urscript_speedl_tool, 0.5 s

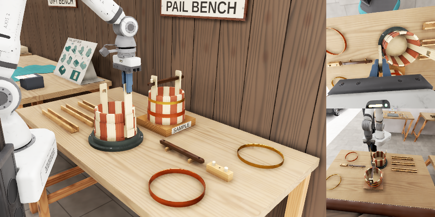R -128 303 1028, 1 100 0, -68 1 73, 9. Base. Camera 547, 0 35 94, 100 -1 0

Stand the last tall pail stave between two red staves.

speedl(in_tool([-0.002, 0.031, 0.024, -0.02, -0.02, 0.00]), a=5)
rq_move(255)
set_base([0.000, 0.000, 0.000])
